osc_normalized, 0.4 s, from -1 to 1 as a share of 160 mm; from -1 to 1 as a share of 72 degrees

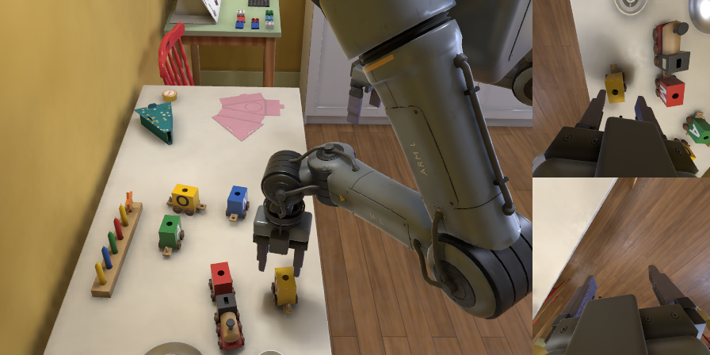R 266 -287 165, 0 0 -100, 0 -100 0, 94. L 152 185 94, 0 0 -100, 87 49 0, 54. Base. Camera -202 679 800, 48 -60 -64, -77 -64 2

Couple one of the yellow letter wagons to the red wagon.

[0.000, 0.000, 0.000, 0.000, 0.000, 0.000, -1.00, -0.057, -0.042, -0.066, -0.001, 0.003, 0.212, -0.14, 0.000, 0.000, 0.000]
